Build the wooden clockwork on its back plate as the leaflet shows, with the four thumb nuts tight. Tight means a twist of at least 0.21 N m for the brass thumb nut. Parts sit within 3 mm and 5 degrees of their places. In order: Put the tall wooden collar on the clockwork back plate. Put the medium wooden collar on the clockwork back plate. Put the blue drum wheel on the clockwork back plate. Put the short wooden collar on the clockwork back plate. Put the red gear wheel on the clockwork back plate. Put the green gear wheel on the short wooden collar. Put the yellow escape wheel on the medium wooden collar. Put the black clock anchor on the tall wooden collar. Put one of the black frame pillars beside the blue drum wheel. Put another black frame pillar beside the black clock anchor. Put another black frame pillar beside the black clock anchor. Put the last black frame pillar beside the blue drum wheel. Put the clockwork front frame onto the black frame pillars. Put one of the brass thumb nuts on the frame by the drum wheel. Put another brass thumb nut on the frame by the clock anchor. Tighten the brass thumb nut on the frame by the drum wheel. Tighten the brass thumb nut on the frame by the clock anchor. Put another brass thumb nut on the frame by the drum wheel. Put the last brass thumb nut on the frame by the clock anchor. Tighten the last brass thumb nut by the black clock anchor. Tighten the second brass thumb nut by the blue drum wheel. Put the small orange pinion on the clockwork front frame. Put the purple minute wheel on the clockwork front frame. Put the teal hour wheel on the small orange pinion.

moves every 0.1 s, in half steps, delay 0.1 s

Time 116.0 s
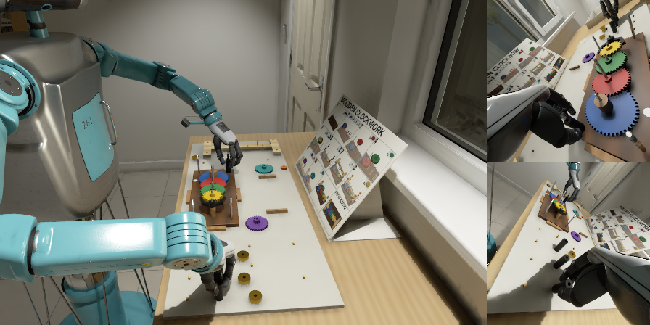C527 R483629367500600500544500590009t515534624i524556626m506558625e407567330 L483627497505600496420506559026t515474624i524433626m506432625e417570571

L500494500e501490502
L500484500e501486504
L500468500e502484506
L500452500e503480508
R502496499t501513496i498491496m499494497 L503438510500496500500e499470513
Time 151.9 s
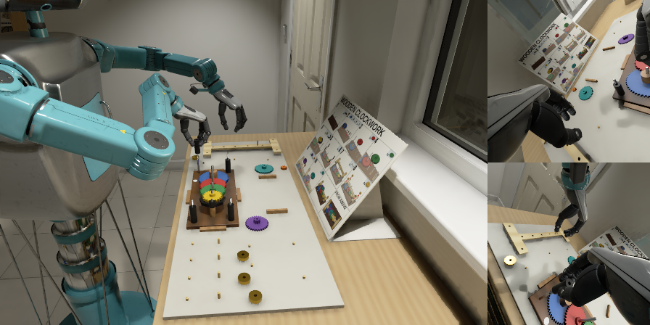C527 R458607495503600501591497541008t515534624i524556626m506558625e444579414 L485609531500600500407500536026t515474624i524433626m506432625e405556584

R500502503497500500500e503490505
R498504504e506484505
R500506503498500501500e508486501
R500510500e508488497
R502508499e508488497
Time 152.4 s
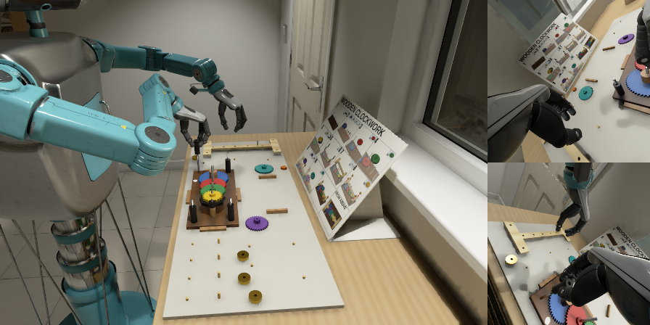C527 R458609496503600500591497540008t515534624i524556626m506558625e445577415 L485609531500600500407500536026t515474624i524433626m506432625e405556584

R500506500e506488498
R500506500t503517495i497490496e506490498
R500510500e506490498
R500514500e505490497
R502500499e497506500
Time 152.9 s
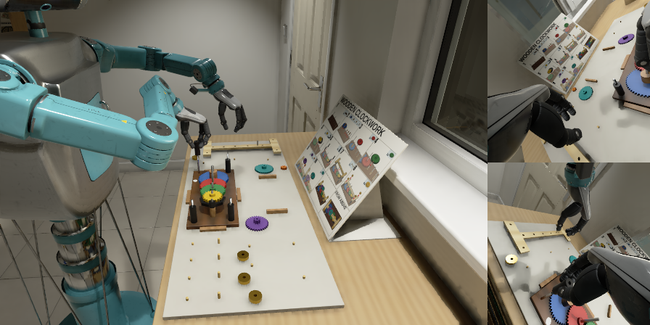C527 R458610496503600500591497541008t515534624i524556626m506558625e447574414 L485609531500600500407500536026t515474624i524433626m506432625e405556584

R500498497
hold
hold
hold
hold
R500498500
